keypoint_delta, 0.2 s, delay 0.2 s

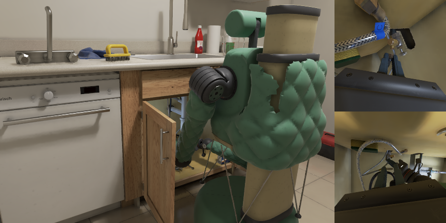R 188 813 1827, -59 38 72, -67 27 -69, 20. L 63 836 1981, 14 43 89, -73 -56 38, 12. Base. Camera 906, 0 28 96, 100 -1 0

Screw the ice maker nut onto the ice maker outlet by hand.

R500500500500500500500500500 L497503500509508495491495504 B500500500
